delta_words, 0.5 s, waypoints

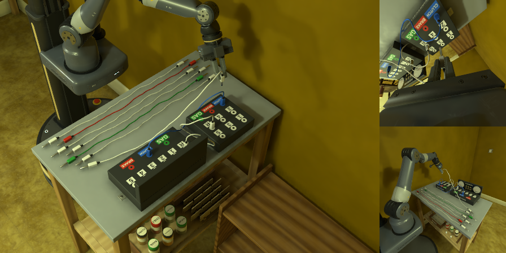R 136 1115 1213, 26 87 -41, 93 -11 36, 13. Base. Camera 2144, 2 75 66, 100 -2 0

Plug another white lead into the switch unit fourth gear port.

R right 12 down 52 near 45 tipnear 11 ccw 6 tipleft 1 close 13 B500500500
